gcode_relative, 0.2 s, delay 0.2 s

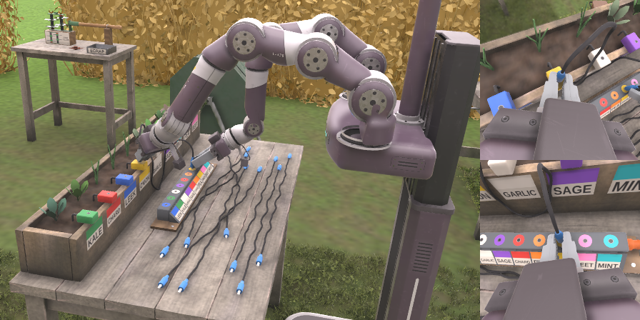R 553 -90 72, 78 14 -61, 18 -98 0, 12. L 656 113 161, 60 -44 -67, -58 -81 1, 12. Base. Camera 151 1338 716, 16 -91 -39, -98 -20 5

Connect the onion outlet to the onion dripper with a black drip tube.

T1 G91 G1 X-0.6 Y-0.5 Z-3.8 A-0.1 B0.5 C0.0 S7.0
T2 G91 G1 X-0.8 Y-0.1 Z-4.2 A0.2 B0.5 C0.1 S6.1
